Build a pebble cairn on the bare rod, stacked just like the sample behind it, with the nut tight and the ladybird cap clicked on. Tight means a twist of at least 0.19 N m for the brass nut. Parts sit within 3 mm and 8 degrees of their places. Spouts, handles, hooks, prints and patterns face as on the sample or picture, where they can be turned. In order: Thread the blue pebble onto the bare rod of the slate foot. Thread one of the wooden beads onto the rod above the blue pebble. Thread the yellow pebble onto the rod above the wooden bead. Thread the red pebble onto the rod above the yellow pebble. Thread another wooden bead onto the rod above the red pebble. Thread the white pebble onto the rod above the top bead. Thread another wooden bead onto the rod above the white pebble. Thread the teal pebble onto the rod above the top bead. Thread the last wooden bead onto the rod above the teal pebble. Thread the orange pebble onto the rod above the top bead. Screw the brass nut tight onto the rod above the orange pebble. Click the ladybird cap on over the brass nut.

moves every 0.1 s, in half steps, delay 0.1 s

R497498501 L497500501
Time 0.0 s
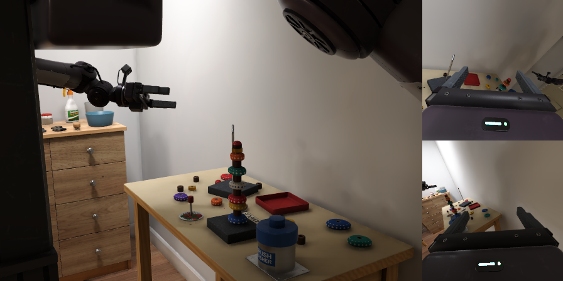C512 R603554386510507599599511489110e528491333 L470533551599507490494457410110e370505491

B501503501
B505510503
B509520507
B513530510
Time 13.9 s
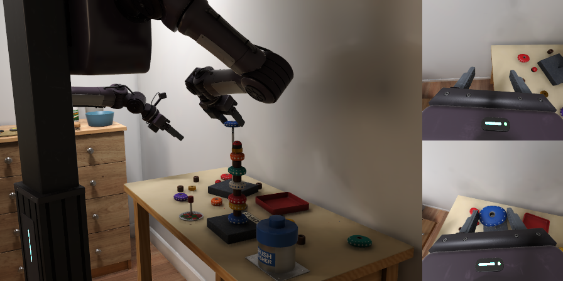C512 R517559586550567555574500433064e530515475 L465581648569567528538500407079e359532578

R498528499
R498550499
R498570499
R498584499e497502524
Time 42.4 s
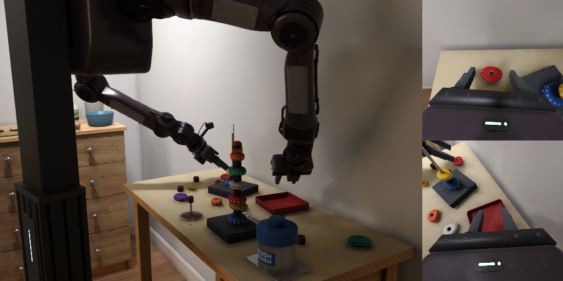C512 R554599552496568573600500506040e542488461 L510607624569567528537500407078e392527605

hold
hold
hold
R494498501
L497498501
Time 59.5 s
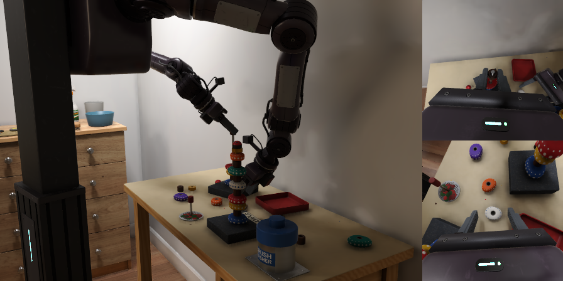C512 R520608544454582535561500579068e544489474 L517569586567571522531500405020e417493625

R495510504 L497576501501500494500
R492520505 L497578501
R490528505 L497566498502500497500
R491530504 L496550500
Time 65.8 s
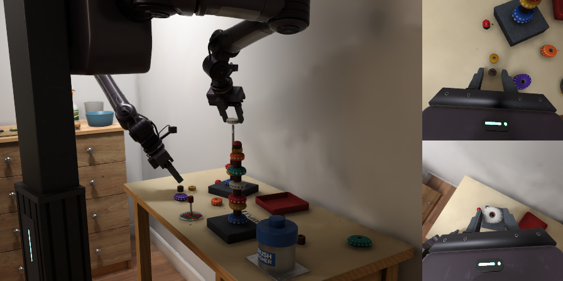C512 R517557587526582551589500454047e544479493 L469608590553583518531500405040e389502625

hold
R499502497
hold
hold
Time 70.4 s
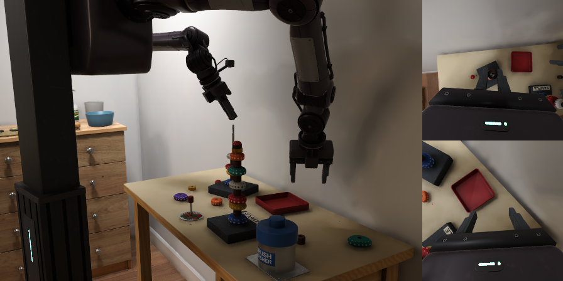C512 R569592521505589546599500488074e538476443 L517555586549585516531500405019e424491623

R546522411496486500500 L500504500
R542522409496486500500
R540520407494488499500
R540522407494488499500e499518502
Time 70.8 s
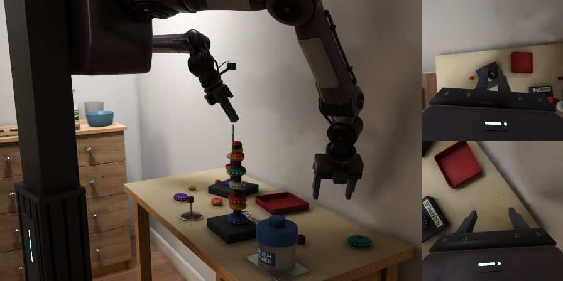C512 R580598498500591542600500500074e537477440 L517555586550585516531500405019e424491623

R541524410496488500500
R534530422496490500500
R528532442496490500500
R516534470
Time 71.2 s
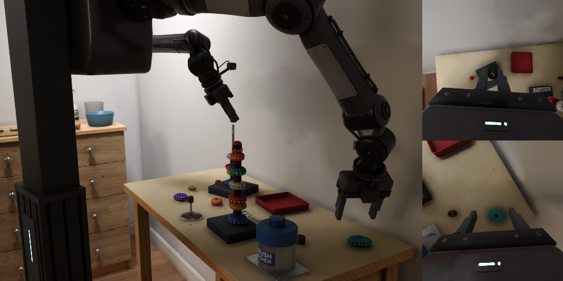C512 R588604483497592540600500507074e538482444 L518556586550585516531500405019e424491623

R503530495
R498516503
hold
R497498498
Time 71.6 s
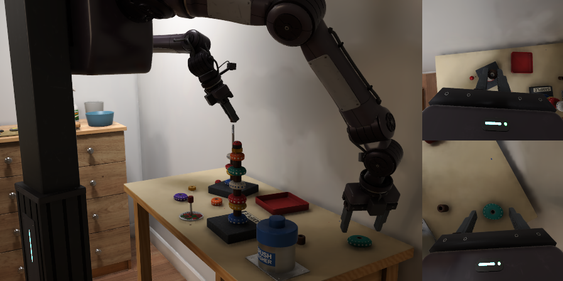C512 R589609483497592539600500508074e538485447 L517556586550585516531500405019e424491623

hold
hold
L497506501
L497512501
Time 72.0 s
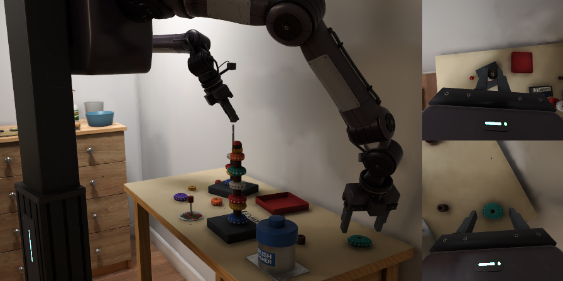C512 R589609483497592539600500508074e538485447 L518556586550585516531500405019e424491622

L496514500
L496512500
L496508500
hold
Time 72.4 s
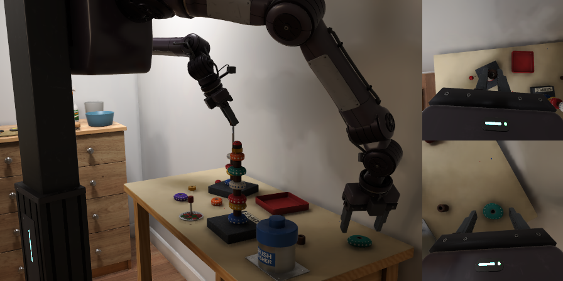C512 R589609483497592539600500508074e538485447 L517559586550585516531500405019e424492622

hold
L497498501
hold
L497498501
R497496501 L497504501
L499518502
R497496501 L499530502
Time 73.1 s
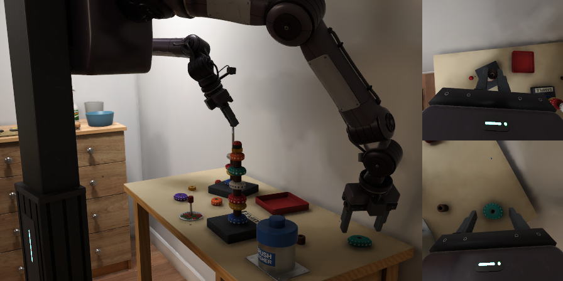C512 R589609483497592539600500508074e538485447 L517560586550585516531500405019e423493622

L500536500
R498504503 L500548500502500497500
R497516505 L499560502503500495500
R497526505 L497562501501500494500
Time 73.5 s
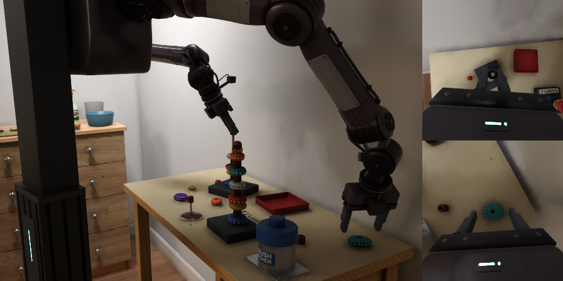C512 R588609483497592539600500508074e538487448 L517570586550585517531501405019e422497621

R499528506 L497554501
R498526503 L496542500500500496500
R496522502 L497530498
R496514500 L496518500
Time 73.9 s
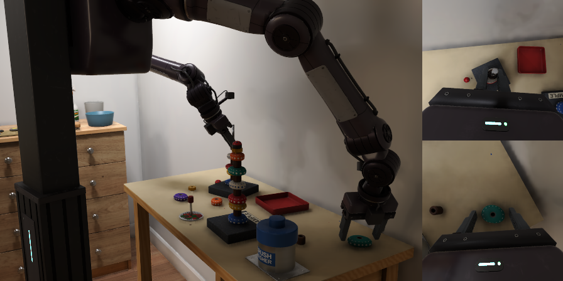C512 R588616484497592539600501508074e538492452 L517581586553583518531500405019e421500620

hold
R497498501
R497498501500500500460 L496498500500500500521
R497498501500500500460
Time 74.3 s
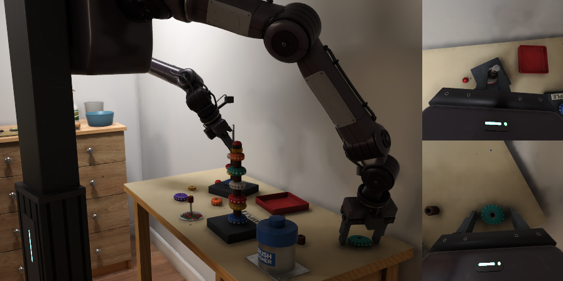C512 R588618484497592539600500508074e538493452 L517582586553583518531500405019e421500620

R497496501500500500460
hold
R496496500498500499460 L498498499
R496498500498500499460
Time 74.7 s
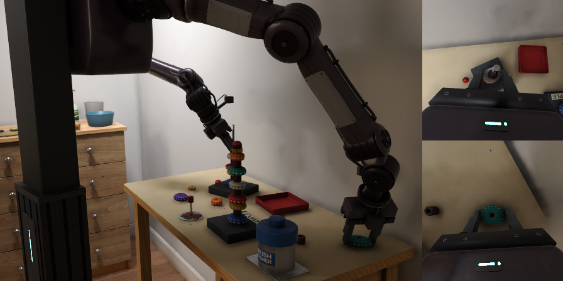C512 R588617484497592539600500508054e538493452 L517582586553583518531500405040e421500620

R498498499501500498490
R498498499501500498490 L497500501
R497498501500500500490
R497498501
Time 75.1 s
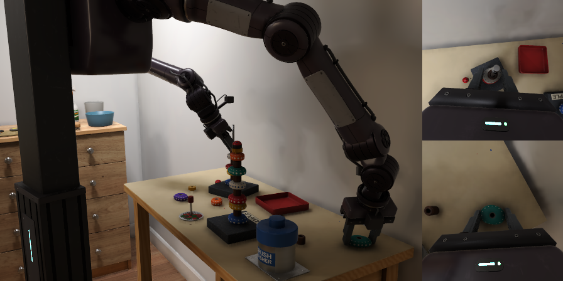C512 R588617484497592539600500508054e538493452 L517583586553583518531500405040e421500620

hold
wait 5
R496496502
hold
hold
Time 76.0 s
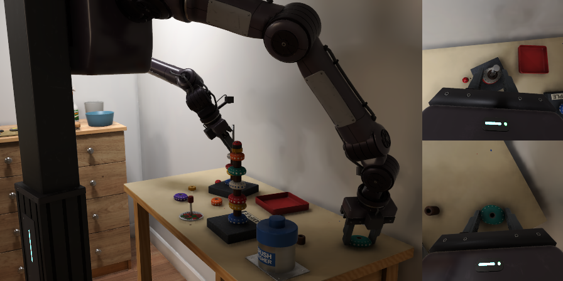C512 R588617484497592539600500508054e538493452 L517583586553583518531500405040e421500620

hold
R497480501500504500500 L488484497
R496458502500508500500 L476470493
R488436512500514500500 L464454490
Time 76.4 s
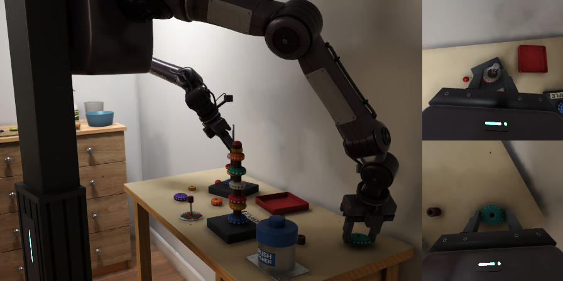C512 R588612485499592539600500503054e538489449 L514578585553583518531500405040e419499621

R477424526500516500500 L455444486
R463426548500514500500 L450452481499502502500e484484514
R453440565500510500500 L452474475498504503524
R448448574500508500500 L449508464499508506500
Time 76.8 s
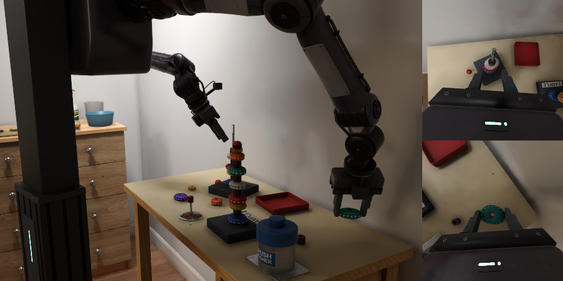C512 R581599494503592539600500494054e535478438 L505570581553583516530500405040e414497624

R447452575500506500500 L447536453499512509500
R447454575500506500500 L441548447498514511500
R445452574502508501500 L437552442496514510500
R444452571502508501500 L433554440496516510500
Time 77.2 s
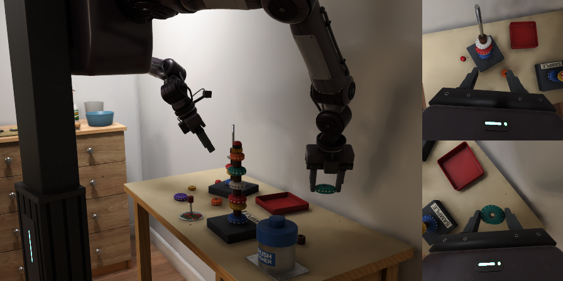C512 R570589511505592539599500488054e534475436 L493580570548587510520500402064e412501623

R445452574500506500500e511492516 L432554442498516511500
R444454576500506500500e516490524 L434556443498514511500
R447454575500508500500e517494527 L436554444498514511500
R445454574500508500500 L439552446498514511500
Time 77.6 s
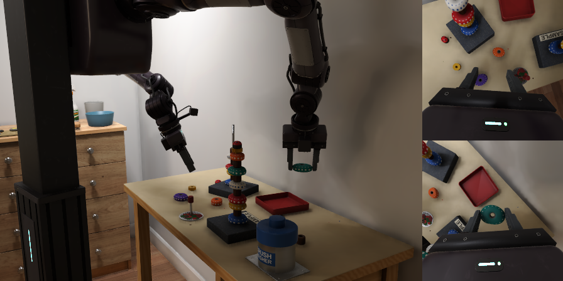C512 R557577529507592538598500482054e536474439 L477594556540591503507500400064e412505621

R445452574500506500500 L445546452499514509500
R445452574500506500500 L456534464500510507500
R445452574500506500500 L470522477500506504500
R445452574500506500500 L484510488
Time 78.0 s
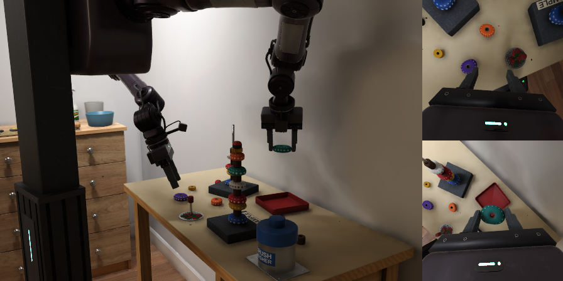C512 R547568544509592538597500478054e541473449 L470600549536593500501500400064e413509618

R445452574500508500500 L495502497500502500500
R445454574502508501500e520490578
R443454573500508500500
R445454574500508500500
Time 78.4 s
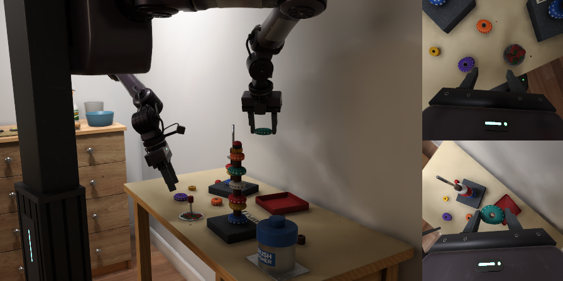C512 R535558560511592538596500472054e546472465 L469601548536593500500500400064e413509618

R445458574500510500500
R448468569500512500500
R454476559500512500500
R466486545500510500500
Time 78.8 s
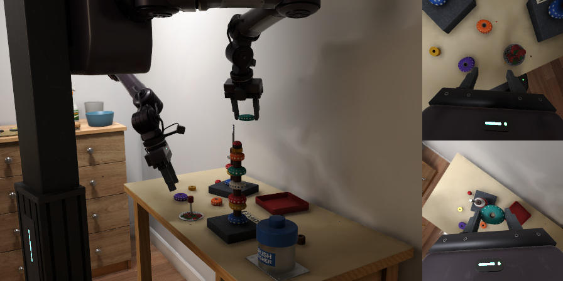C512 R524552575514592536593500464054e546470485 L469601548536593500500500400064e413509618

R475494534501510498500
R472504534501510498500e490498558
R469512539500510500500
R476518532500508500500
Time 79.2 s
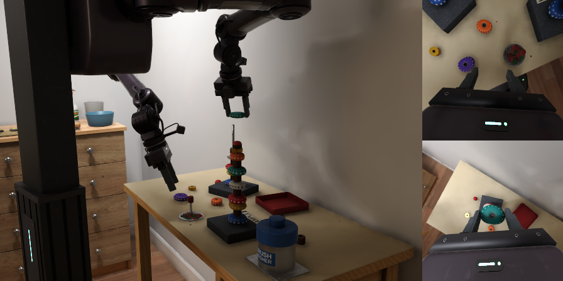C512 R518552584517592535590500457054e543470498 L469601548536593500500500400064e413509618

R483522520
R491514506
hold
L499498497
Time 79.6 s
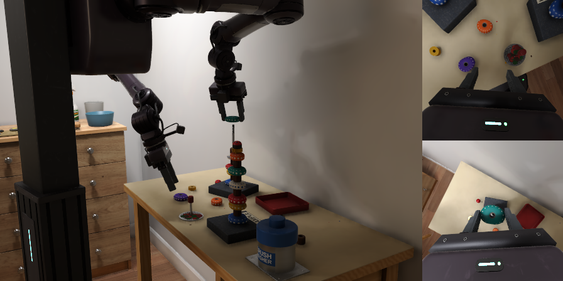C512 R516556587518592535590500455054e542472502 L469601549536593500500500400064e413509618

hold
R498498499
hold
R498502499
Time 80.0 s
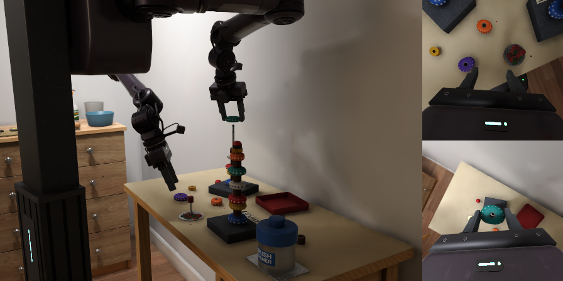C512 R516556587518592535590500455054e542472502 L469601548536593500500500400064e413509618

R498510499
R501514498
R499514497
R499510497
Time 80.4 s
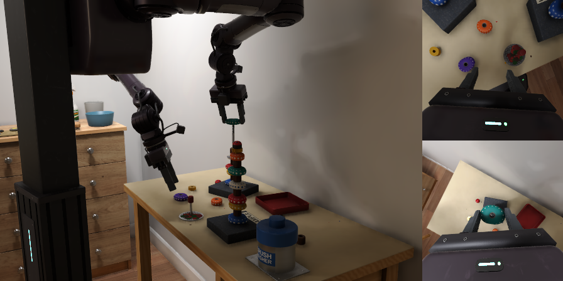C512 R517559587518592535590500456054e542474502 L469601548536593500500500400064e413509618

R498504499
hold
hold
hold
R498512499
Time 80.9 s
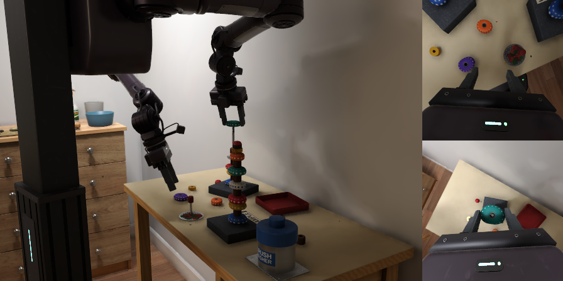C512 R517559587518592535590500455054e542474502 L469601548536593500500500400064e413509618

R498528499
R498544499
R498556499
R498556499
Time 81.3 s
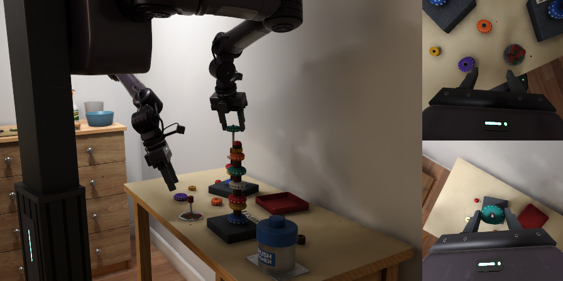C512 R517567587518592535590500455054e541479503 L469601548536593500500500400064e413509618

R498548499
R498534499
R498522499500500500519
R498510499
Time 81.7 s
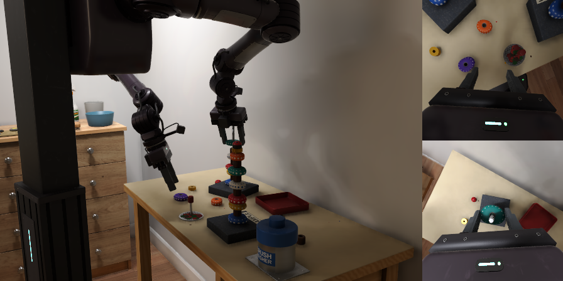C512 R517577587518592535590500456054e540483503 L469601548536593500500500400064e413509618

hold
hold
hold
hold
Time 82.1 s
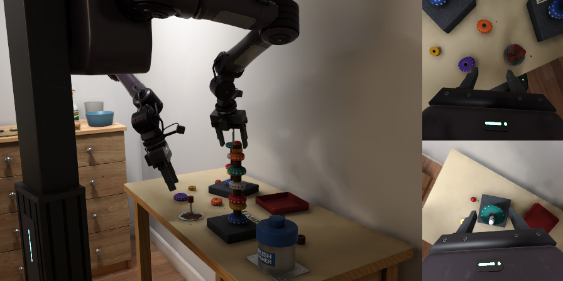C512 R517578587518592535590500456073e540484503 L469601548536593500500500400064e413509618

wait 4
R499500497
hold
hold
hold
R494482487
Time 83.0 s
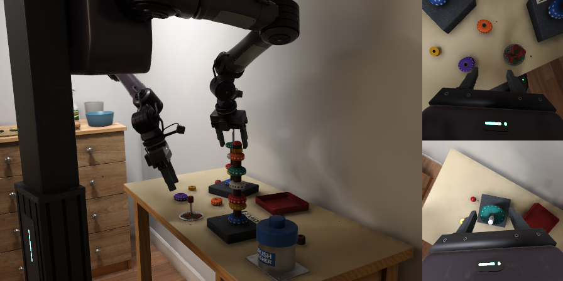C512 R517578587518592535590500456073e540484503 L469601548536593500500500400064e413509618

R489466477
R482448465
R479440454
R493448446500502500500e516468463
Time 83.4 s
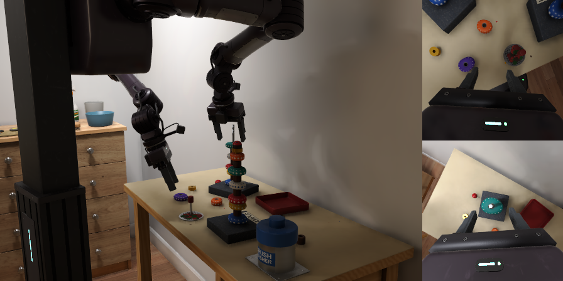C512 R513568580518592535590500456073e542479498 L469601548536593500500500400064e413509618

R510466438500504500467
R533486427500506500500
R549500417499506502500
R557506411499508502500
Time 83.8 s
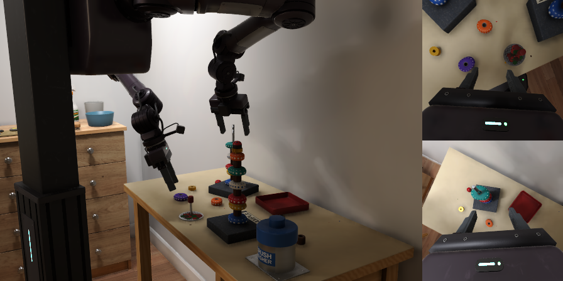C512 R520564564518592534588500452070e546475481 L469601549536593500500500400064e413509618

R557506411500508500500
R556506410498508499500
R556506410498508499500
R556508412500508500500
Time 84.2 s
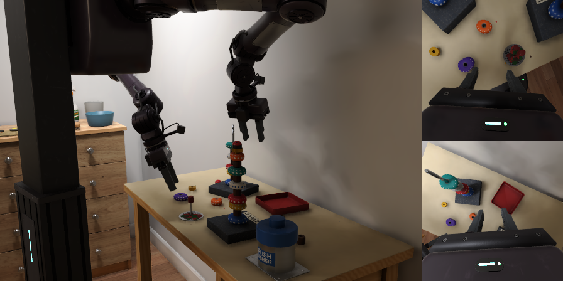C512 R533566544521592533585500447040e543474455 L469601548536593500500500400064e413509618

R554508411500508500500
R553510410500508500500
R553514410500508500500
R550520411498508499500
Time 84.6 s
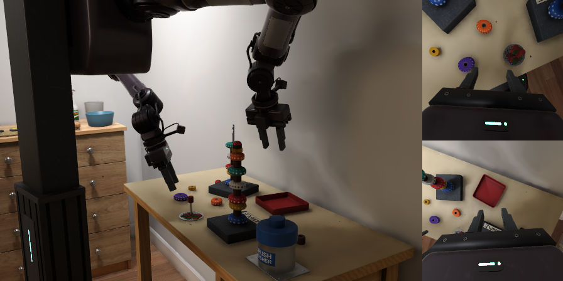C512 R546568524522592532581500442040e533472433 L469601548536593500500500400064e413509618

R544524410497508501500
R538532411500508500500
R531542411500508500500
R518556417500506500500
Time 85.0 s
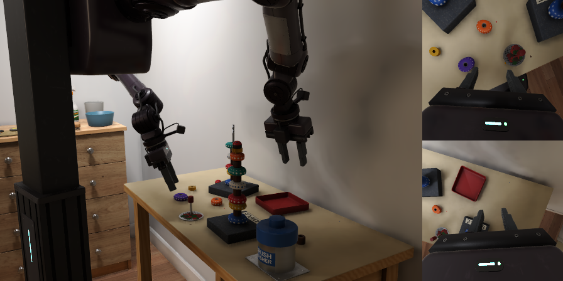C512 R555576504524593529577500437040e523470422 L469601548536593500500500400064e413509618

R507568424500506500500
R493578435
R482584445498504499500
R482586456
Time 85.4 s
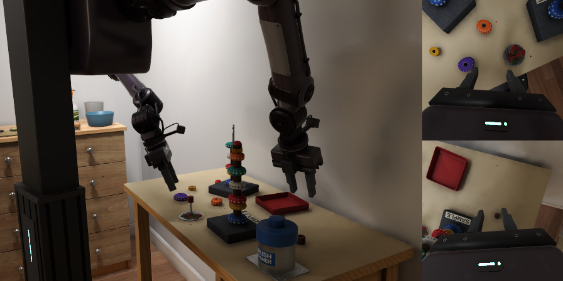C512 R554596488524593528575500434040e523471422 L469601548536593500500500400064e413509618

R487580468
R493562484
R498542499
R498520503500502500500
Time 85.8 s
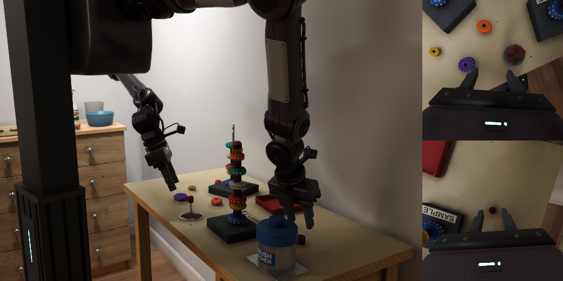C512 R553608485525593528575500434040e529477429 L469601548536593500500500400064e413509618

R497504501
hold
hold
hold
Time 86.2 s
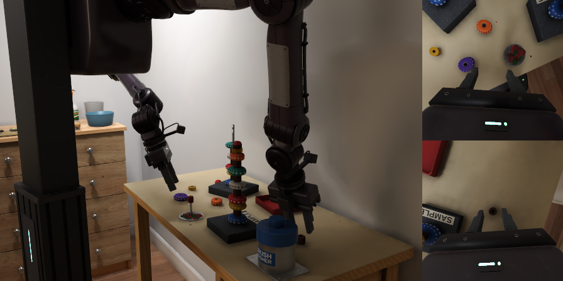C512 R553609485525593528574500433040e529477429 L469601548536593500500500400064e413509618

hold
R499498502
hold
hold
R497498501
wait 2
R499508502
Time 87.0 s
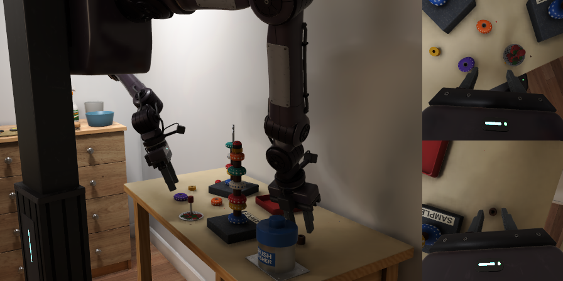C512 R553609485525593528574500433040e529477429 L469601548536593500500500400064e413509618

R501520506
R501528506
R499530502
R497526501501500498500
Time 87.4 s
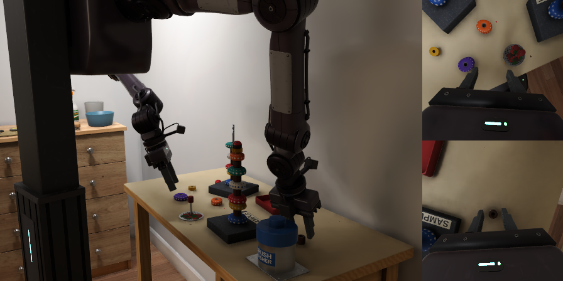C512 R554615486525593528574500433040e532481434 L469601548536593500500500400064e413509618

R497518501
R498508499
hold
hold
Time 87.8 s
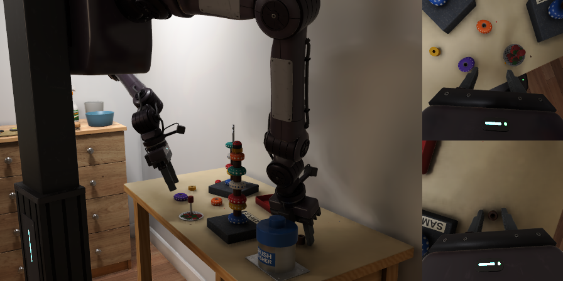C512 R554617486525593528574500433040e533483436 L469601548536593500500500400064e413509618

R497498501500500500460
hold
hold
hold
hold
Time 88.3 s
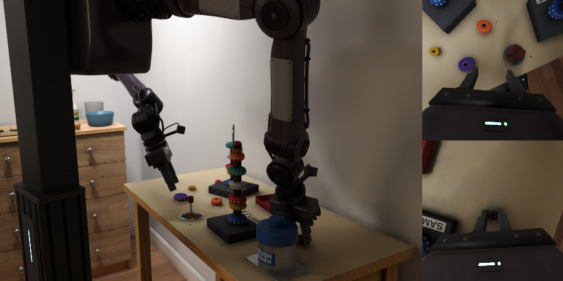C512 R554617487525593528574500433020e533483436 L469601548536593500500500400064e413509618

hold
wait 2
R497480501500496500500
R498460503500490500500
R501438517500486500500
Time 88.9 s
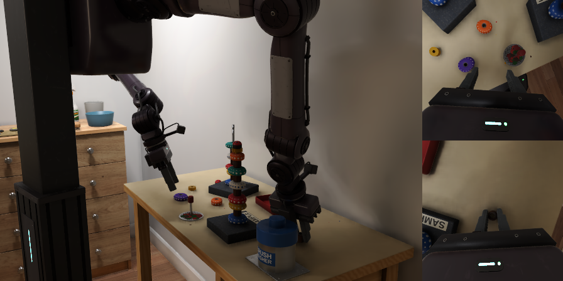C512 R554613487524593529577500436020e531480433 L469601548536593500500500400064e413509618

R506424536500484500500
R512430561499486502500
R518442581499490502500
R522450591497492501500
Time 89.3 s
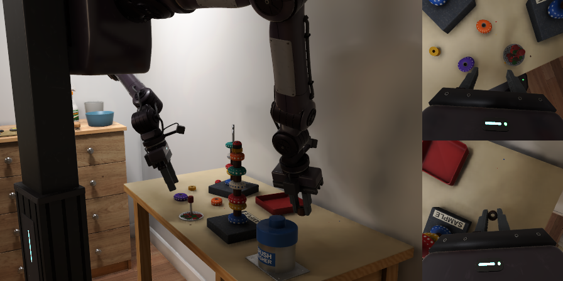C512 R557599499521593531583500444020e530476430 L469601548536593500500500400064e413509618

R523454592498492499500
R521454592500494500500
R517452590500494500500
R507450591499492502500
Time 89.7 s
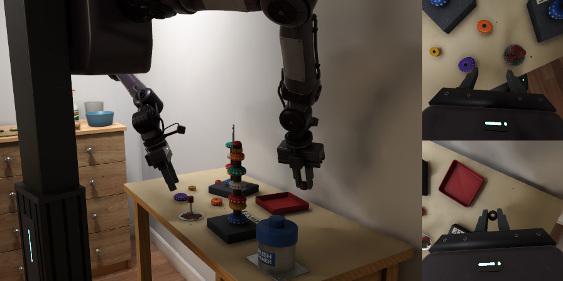C512 R562589520519593531586500449020e536477439 L469601548536593500500500400064e413509618

R497448592497492501500
R487446590498494499500
R474446588500494500500
R460446581499492502500
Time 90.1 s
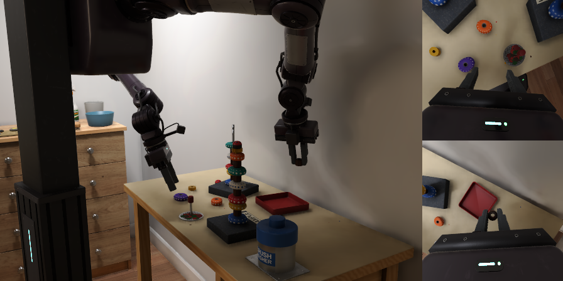C512 R559576542516594531589500454020e541478451 L469601548536593500500500400064e413509618

R448448576497492501500
R436450569498492499500
R428450564500492500500
R424450559500494500500e512488561
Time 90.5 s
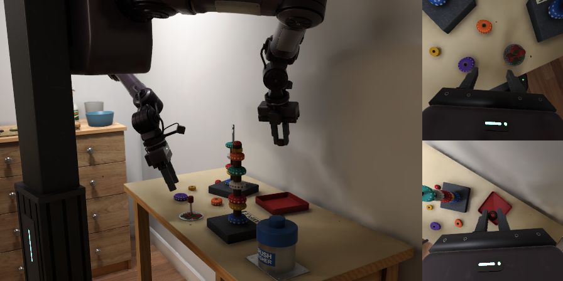C512 R545565557514594532591500459020e545477463 L469601548536593500500500400064e413509618

R420454554499494502500e508486571
R419456556499492502500
R420456557500492500500
R425458557498490499500
